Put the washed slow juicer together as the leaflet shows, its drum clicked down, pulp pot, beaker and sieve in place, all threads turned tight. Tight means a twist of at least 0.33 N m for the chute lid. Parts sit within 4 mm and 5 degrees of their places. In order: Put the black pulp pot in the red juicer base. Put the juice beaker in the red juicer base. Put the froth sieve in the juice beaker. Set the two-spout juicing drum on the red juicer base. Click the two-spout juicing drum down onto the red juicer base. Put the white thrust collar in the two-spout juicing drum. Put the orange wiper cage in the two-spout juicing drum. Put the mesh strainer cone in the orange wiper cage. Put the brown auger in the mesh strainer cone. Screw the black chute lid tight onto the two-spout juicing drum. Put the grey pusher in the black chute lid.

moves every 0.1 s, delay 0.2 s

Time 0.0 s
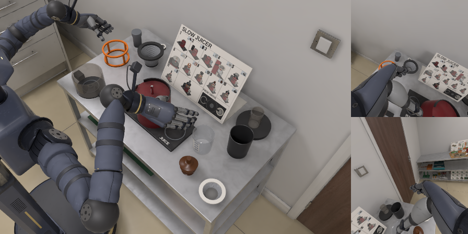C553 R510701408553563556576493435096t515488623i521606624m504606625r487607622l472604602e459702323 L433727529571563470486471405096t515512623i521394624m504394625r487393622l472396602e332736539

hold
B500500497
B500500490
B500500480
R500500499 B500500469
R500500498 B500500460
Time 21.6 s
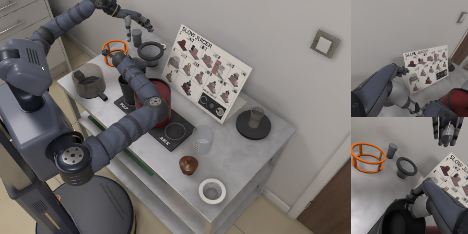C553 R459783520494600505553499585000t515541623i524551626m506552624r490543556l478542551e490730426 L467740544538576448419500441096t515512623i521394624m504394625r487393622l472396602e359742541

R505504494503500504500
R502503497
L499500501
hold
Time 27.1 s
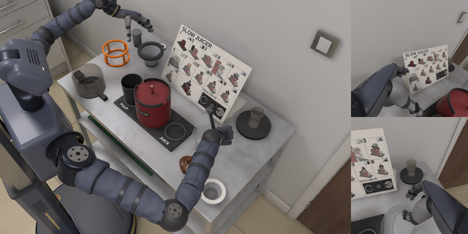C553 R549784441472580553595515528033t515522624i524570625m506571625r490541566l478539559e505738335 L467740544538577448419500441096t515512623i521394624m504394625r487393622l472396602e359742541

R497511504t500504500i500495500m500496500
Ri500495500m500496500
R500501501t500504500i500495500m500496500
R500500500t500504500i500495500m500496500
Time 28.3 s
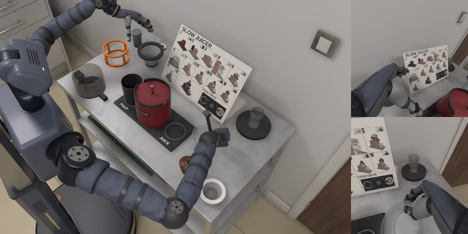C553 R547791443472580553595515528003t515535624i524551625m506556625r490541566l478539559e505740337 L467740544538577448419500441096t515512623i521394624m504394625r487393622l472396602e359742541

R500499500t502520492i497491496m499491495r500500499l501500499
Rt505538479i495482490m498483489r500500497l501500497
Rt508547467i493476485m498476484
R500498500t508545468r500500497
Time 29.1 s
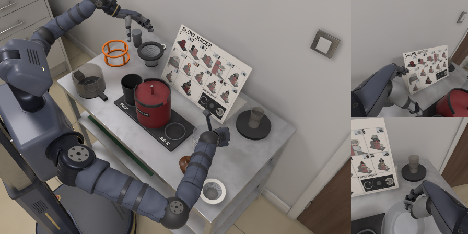C553 R548790443472580553595515528000t514541623i524550625m506553624r490540562l479540556e505740337 L467740544538577448419500441096t515512623i521394624m504394625r487393622l472396602e359742541

R475479515
R465490520i493475485r500501497l500501498
R461496523
R461499523e505502514
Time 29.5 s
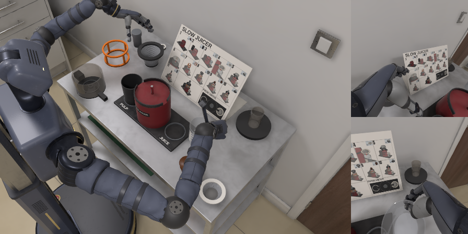C553 R542780447472580553595515528000t515541623i523550625m506553624r491540559l479541553e506737337 L467740544538577448419500441096t515512623i521394624m504394625r487393622l472396602e359742541

R465502521r499501499l500501499e505503515
R471504517e504504515
R480508512
R488510508
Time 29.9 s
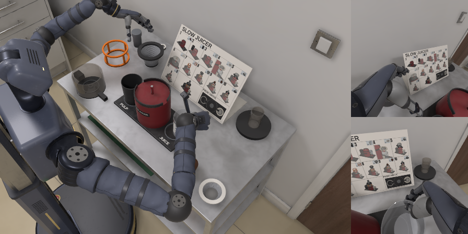C553 R525779456472580553595515528000t515541623i523550625m506553624r490541557l478542552e507739343 L467740544538577448419500441096t515512623i521394624m504394625r487393622l472396602e359742541

R495507503
R498502501
R500500500
hold
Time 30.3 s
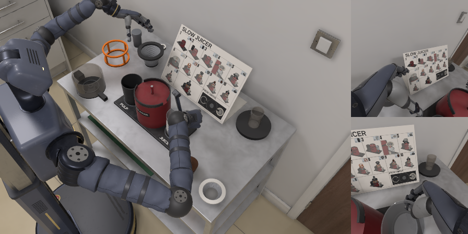C553 R519783460472580553595515528000t515541623i523550625m506553624r490542556l478542551e508741346 L467740544538577448419500441096t515512623i521394624m504394625r487393622l472396602e359742541

hold
hold
hold
R500500499
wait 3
R500503501503500502500
R499506501506500504500
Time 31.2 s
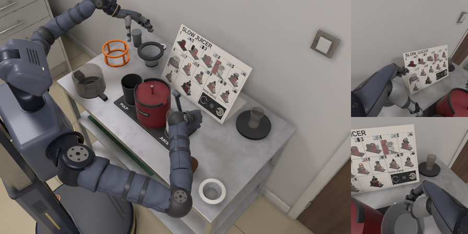C553 R519783460472580553595515528000t515541623i523550625m506553624r490542556l478542551e508741346 L467740544538577448419500441096t515512623i521394624m504394625r487393622l472396602e359742541

R499509500508501504500
R499511499507501503500
R502509497504500502500
R505505495
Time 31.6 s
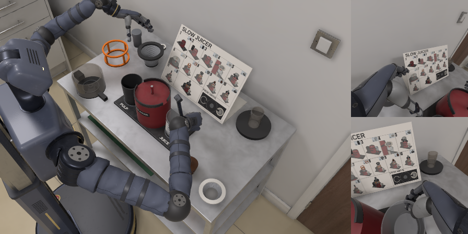C553 R519786460469574560594517529000t515541623i523550625m506553624r490542556l478542551e507743344 L467740544538577448419500441096t515512623i521394624m504394625r487393622l472396602e359742541

R504503496499500499500
R500501499496500497500
R496501503494500494500
R494502506493500492500
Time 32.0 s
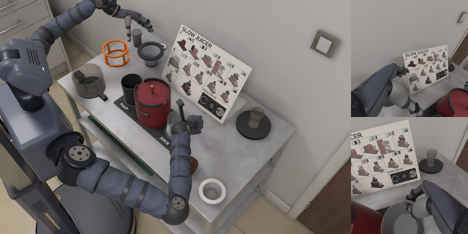C553 R520788459469573560594516529000t515541623i523550625m506553624r490542556l478542551e506745342 L467740544538577448419500441096t515512623i521394624m504394625r487393622l472396602e359742541

R493503507494500494500
R494503505496500497500
hold
hold
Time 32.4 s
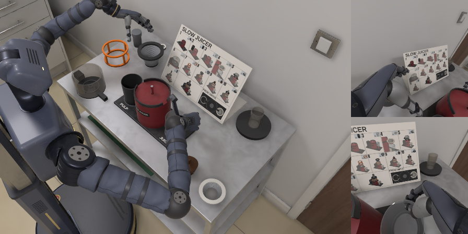C553 R518788461476581554596510528000t515541623i523550625m506553624r490542556l478542551e507745347 L467740544538577448419500441096t515512623i521394624m504394625r487393622l472396602e359742541

hold
hold
R499502501t504525489i496487494m499487493
Rt501500500i500499500m500499500
Rt500499500i501501500m500501500 L500500500
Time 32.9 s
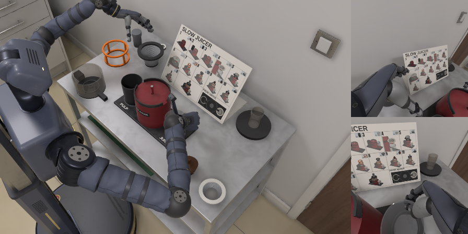C553 R518788461477581553596509528000t515541623i523550625m506553624r490542556l478542551e507745348 L467740544538577448419500441096t515512623i521394624m504394625r487393622l472396602e359742541

Rt500498500i503502500m500503500
Rt500498499i501503499m500504499
Rt500493500i501511500m500508500r500499502l500499501
Rt500487500i501514500m500512500l501497503
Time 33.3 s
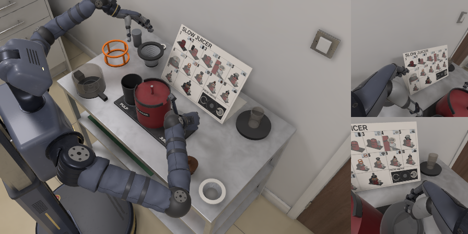C553 R518789461476581553596510528002t515537624i523553625m506555625r490542556l478542551e507746348 L467740544538577448419500441096t515512623i521394624m504394625r487393622l472396602e359742541

Rt500490501m500510501r500499506l500499503
Rt500495501r500499504l501498505
R500498499t500497501i500504501m500504501l500499504
R502490496t500492500i500509500m500509500r500500502l501499504
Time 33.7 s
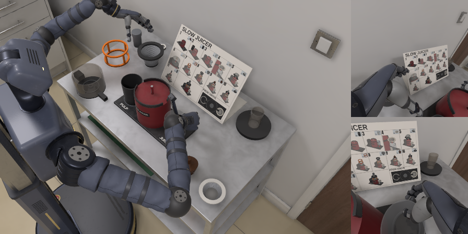C553 R517789462476581553596510528025t515526624i524566625m506567625r490541560l478540554e507746348 L467740544538577448419500441096t515512623i521394624m504394625r487393622l472396602e359742541

R504481492t500492500m500508500r500500502l500500502
R505471488r500500502l500500502
R506467482499501499500r500500502l500500501e500478486
R507473471496503497500r500500502e496480477
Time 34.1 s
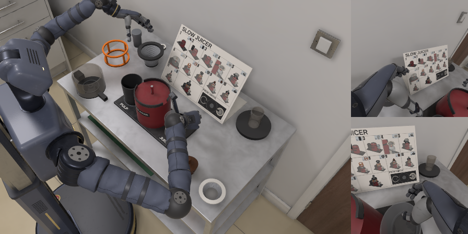C553 R518785460476581553596510528039t515520624i524573625m506574625r490540563l479539558e507744346 L467740544538577448419500441096t515512623i521394624m504394625r487393622l472396602e359742541

R507484460493505496500e492483473
R507493453491507496500r500500501
R507498450490508496500
R507499450489508495500
